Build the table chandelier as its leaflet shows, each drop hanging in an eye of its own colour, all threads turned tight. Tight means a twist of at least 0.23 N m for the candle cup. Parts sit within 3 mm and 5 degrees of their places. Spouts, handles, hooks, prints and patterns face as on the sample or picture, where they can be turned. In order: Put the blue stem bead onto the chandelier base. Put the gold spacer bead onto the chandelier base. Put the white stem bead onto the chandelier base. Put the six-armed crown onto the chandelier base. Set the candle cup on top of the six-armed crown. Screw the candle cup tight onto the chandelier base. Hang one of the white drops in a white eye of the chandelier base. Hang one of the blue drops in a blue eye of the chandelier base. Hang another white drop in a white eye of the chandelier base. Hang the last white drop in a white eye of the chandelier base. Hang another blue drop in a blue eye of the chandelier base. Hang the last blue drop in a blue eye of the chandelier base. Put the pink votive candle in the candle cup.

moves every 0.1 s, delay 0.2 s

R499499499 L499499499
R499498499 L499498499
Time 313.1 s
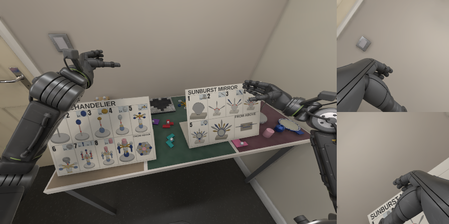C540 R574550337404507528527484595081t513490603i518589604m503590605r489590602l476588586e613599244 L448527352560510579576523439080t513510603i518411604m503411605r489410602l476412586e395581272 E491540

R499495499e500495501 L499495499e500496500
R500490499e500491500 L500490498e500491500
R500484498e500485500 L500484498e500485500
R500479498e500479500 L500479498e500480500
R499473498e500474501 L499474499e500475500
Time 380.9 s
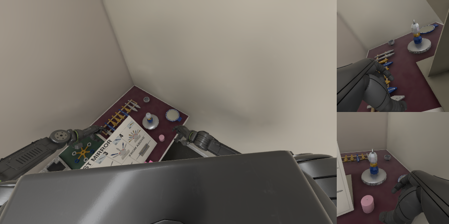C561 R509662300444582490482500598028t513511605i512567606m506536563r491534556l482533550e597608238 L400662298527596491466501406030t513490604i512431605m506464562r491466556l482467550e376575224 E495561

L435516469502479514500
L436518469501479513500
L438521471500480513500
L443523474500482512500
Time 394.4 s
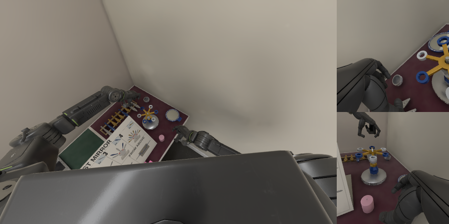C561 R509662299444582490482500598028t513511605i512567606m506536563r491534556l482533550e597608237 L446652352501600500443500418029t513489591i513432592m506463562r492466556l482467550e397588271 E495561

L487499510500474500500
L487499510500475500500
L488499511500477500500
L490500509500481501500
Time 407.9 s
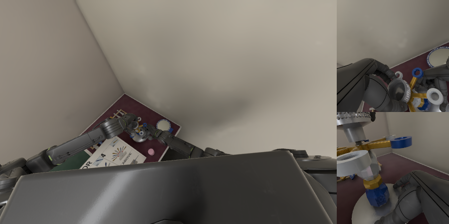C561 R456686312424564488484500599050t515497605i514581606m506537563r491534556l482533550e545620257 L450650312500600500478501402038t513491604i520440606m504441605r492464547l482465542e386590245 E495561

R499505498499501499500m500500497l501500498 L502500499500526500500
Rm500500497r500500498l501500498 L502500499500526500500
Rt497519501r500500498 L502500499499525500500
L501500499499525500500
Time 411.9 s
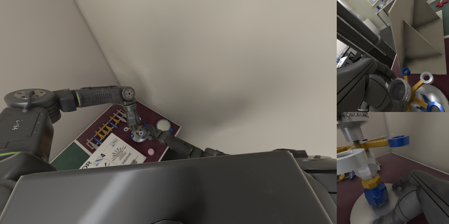C561 R456686312424564489485500599049t517497605i515580606m506538553r492536547l482535543e544620257 L451649310500600499482501598038t513492604i520440605m506441605r492464547l482465542e404567292 E495561

L499500500500526500500e520485516
L499500500500526500500e521484516
L500500500500525500500e521484515
L500500500500525500500e523483515
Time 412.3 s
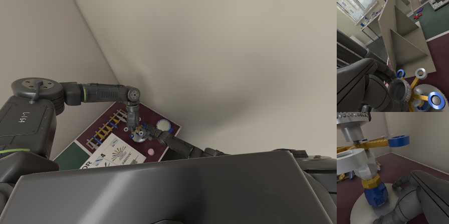C561 R456686312424564489485500599049t517497605i516580606m506538553r492536547l482535543e544620257 L450650310500600499510501600038t513491604i520440606m506441605r492464547l482465542e409563297 E495561

L500500500500525500500e523482514
L499500500500526500500e522483512
L499500500500526500500
L499500500500526500500
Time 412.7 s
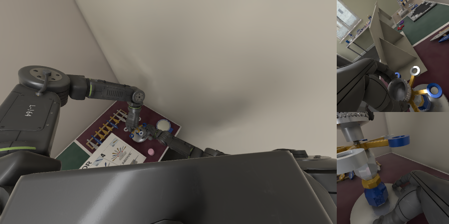C561 R456686312424564489485500599049t517497605i516580606m506538553r492536547l482535543e544620256 L450649310500600499536501593038t513491604i520439606m506441605r492464547l482465542e416557301 E495561

L500500500500526500500e514493506
L500500500501526500500t499480497i499510497m499509497
L500500500501526500500
L500500500501525500500
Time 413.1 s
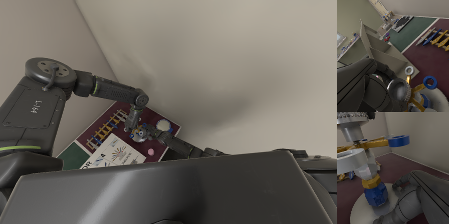C561 R456686312424564489485500599049t517497605i515580606m506538553r492536547l482535543e544620257 L450650310499600499560501580038t513491604i520439606m506441605r492464547l482465542e421554304 E495561

L500500500500525500500
L500500500500525500500e511493504
L500500501500526500500
L500499501500526500500
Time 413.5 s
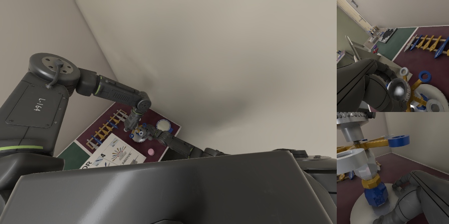C561 R456686312424564489485500599049t517497605i516580606m506538553r492536547l482535543e544620256 L449650310499600500579501561038t512491604i520439605m505440605r492464547l482465542e424552305 E495561

L500499500500525500500
L501500500500518500500
Lt502481498m500510497
hold
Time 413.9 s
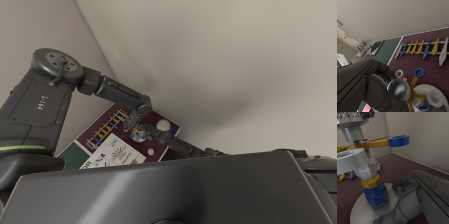C561 R456686312424564489485500599049t517497605i516580606m506538553r492536547l482535543e544620256 L449650310499600500592501540038t512490604i520439605m505440605r492464547l482465542e427550306 E495561

hold
hold
Rt496516501i498485501 L501500500501499499500t500486499i499508499m500508498
L501500500501497498500t500495500i500503500m500503500
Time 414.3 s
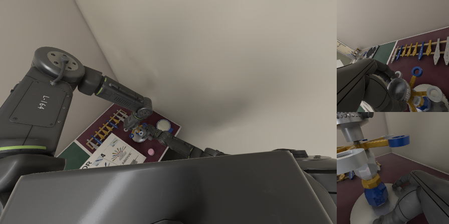C561 R456686312424564489485500599049t517498605i516580606m506538553r492536547l482535543e544620257 L449650310499600499596501528038t513490605i520439605m505440605r492464547l482465542e428549306 E495561

Lt500501500i500499500m500499500
L500500500501497499500t500502500
L501500500501493499500t500502500i500499500m500499500
L501500500501485500500t500503500i500498500m500498500
L502500500500467500500t500505500i500493500m500493500r500501501l500500501
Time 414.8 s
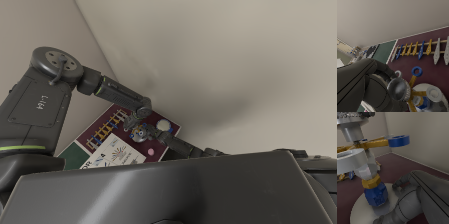C561 R456686312424564489485500599049t517498605i516580606m506538553r492536547l482535543e544620257 L449650310500600500595500530041t512492605i521437605m505438606r492464547l482465542e427549306 E495561

L501500500500448499500i499489500m500488499l501502502e483511494
L501501499500434499500t500502500i499492500m500490500r500500504l500501503
L501500499500427499500t500499500m500495500r500501504l500501505
L501500499499424499500r500501506l500501505e464513483
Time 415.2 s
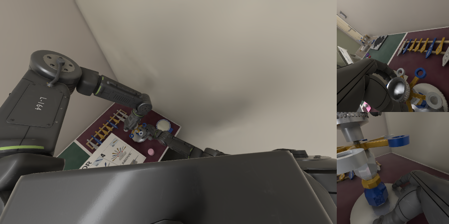C561 R456686312424564489485500599049t517498605i516580606m506538553r492536547l482535543e544620256 L450650310500600501583500556052t512496605i521430606m505431606r492465547l482465543e424551305 E495561

L501500500499424499500i500501500
L501500500499423499500r500500504e459509477
L501500501499423499500r500500502l501500501e452511469
L500500501500423499500
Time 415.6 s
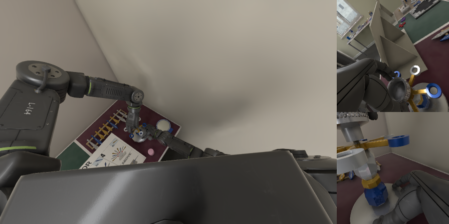C561 R456686312424564489485500599049t517498605i516580606m506538553r492536547l482535543e544620256 L450650310500600501519499598056t512495605i520426606m505426606r492466553l482467549e414556301 E495561

L499499501500423499500
L499499501500423499500
L499499501500423498500
L500499501500423498500
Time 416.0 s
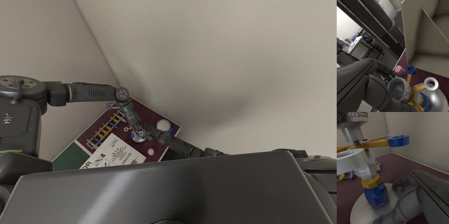C561 R456686312424564489485500599049t517498605i516580606m506538553r492536547l482535543e544620256 L451650310500600501441499581055t512495605i520427606m505426606r492466555l482467550e400558291 E495561

L500499501500427498500e469491465
L501498500500446498500
L502498499500468497500
hold
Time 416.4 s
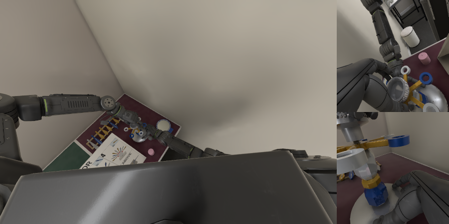C561 R456686312424564489485500599049t517498605i516581606m506538553r492536547l482535543e544620257 L450650311498600500401498513055t512495605i520427606m505426606r492466555l482467550e387558279 E495561

L501499499501495499500
hold
hold
hold
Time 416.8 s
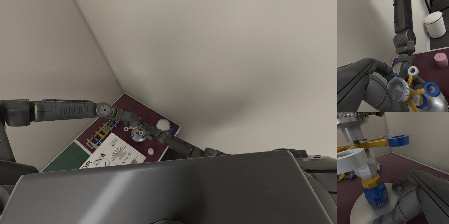C561 R456686312424564489485500599049t517498605i516580606m506538553r492536547l482535543e544620257 L451650311500600500401500485055t512495605i520427606m505426606r492466555l482467550e385556276 E495561

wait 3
L500500500
L499500501
hold
hold
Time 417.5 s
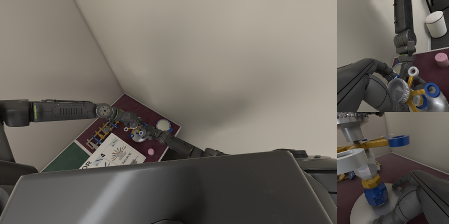C561 R456686312424564489485500599049t517498605i516580606m506538553r492536547l482535543e544620257 L451649311500600501401500484055t512495605i520427606m505426606r492466555l482467550e385555276 E495561

hold
hold
L501500499499502500500t500497500i500504500m500505500e499505497
L501500499499503500500e499506497
Lt500497500i500504500m500505500e499506497
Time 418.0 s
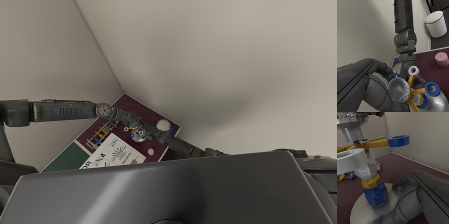C561 R456686312424564489485500599049t517498605i516581606m506538553r492536547l482535543e544620257 L450649311500600501401501484055t512495605i520427606m505426606r492466555l482467550e384555276 E495561

L500500499499502500500t500497500i500504500m500505500
L500499500500506500500t500497500i500505500m500506500
L500500499500514500500t500497500i500505500m500506500
L500500499500533501500t500501500i500505500m500506500
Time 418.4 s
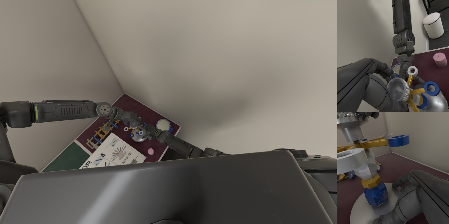C561 R456686312424564489485500599049t517498605i516580606m506538553r492536547l482535543e544620257 L451650311500600500401500487046t513492605i520433606m505433606r492466555l482467550e384557275 E495561

L500500499500552500500i500506500m500501500
L500500499500566500500t500496500i500502500m500503499e528515530
L500500498499573499500t500488499i500505499m500506498r500500498l500500499
L499500498499576499500t501482497i499508498m500509497l500500498e542504542
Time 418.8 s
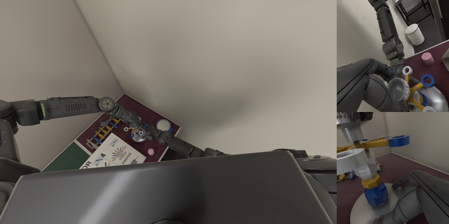C561 R456686312424564489485500599049t517498605i516581606m506538553r492536547l482535543e544620257 L450650311499600500403499523042t513492605i520437606m505437606r492466555l482467550e386560277 E495561

L499499499499577500500t501482497i499509498m500509497r500500497
L499499499500577500500t501481497i499511498m500511497l501500498e549493542
L499499499500577500500t501481497r500500498l501500498e552484541
L499499500500577501500r500500498e553478538
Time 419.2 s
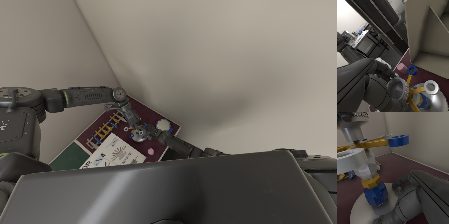C561 R456686312424564489485500599049t517497605i516580606m506538553r492536547l482535543e544620256 L450650310501600500449500586039t513489605i520438605m505438605r492466553l482467548e397563288 E495561

L499499500500577501500i499510498r500500498l500500498e555474535
L498499501500577501500
L498499501500578501500t498480496r500500498l500500498e543478521
L498499502500578501500
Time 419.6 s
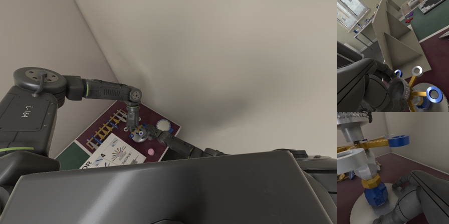C561 R456686312424564489485500599049t517498605i516581606m506538553r492536547l482535543e544620256 L450650310501600500528500596039t515490605i520438605m505439605r492466551l483467546e413558300 E495561

L499499502501574501500e534478513
L500499501501555500500t499481497r500499498l500499499
hold
L501499500500514500500
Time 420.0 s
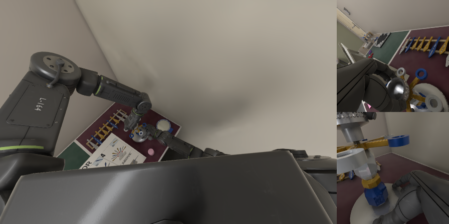C561 R456686312424564489485500599049t517498605i516581606m506538553r492536547l482535543e544620256 L449650310500600499584500554038t513489604i520438605m505438605r492466549l482467544e424552305 E495561

hold
hold
Lt501481497r499499499l500499500
Lt501486498i499508499m500508498
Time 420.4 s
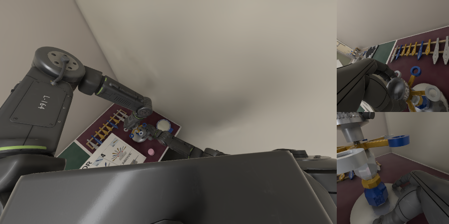C561 R456686312424564489485500599049t517498605i516581606m506538553r492536547l482535543e544620256 L449650311500600499596501529039t512489604i520438605m505438606r492465548l482466543e428549306 E495561

L500499500501499499500t500495500i500503500m500503500r500499500
L500499500501497499500t500501500i500499500m500499500r501501500l500501500
Lt500501500i500499500
L500500499501497499500t500502500i500498500m500499500r500501500
L500500499501493499500t500503500i500498500m500498500
L500499499501485500500t500505500i500493500m500493500r500500501l500500501e496500499
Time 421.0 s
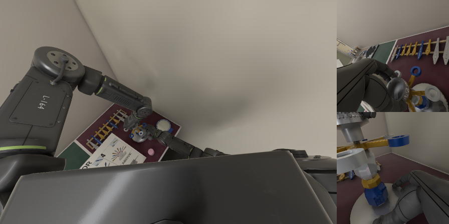C561 R456686312424564489485500599049t517498605i516581606m506538553r492536547l482535543e544620256 L449650311500600500596500530042t512490605i521436606m505436606r492465547l482466543e428549306 E495561

L500499499500467500500t500505500i499492500m500490499r500500503l500500503
L500500499500448500500t500502500m500493499r499499504l500499504e483510494
L500500498500434499500m500497499r500501505l501501504
L500500498500427499500l500500503e468514487
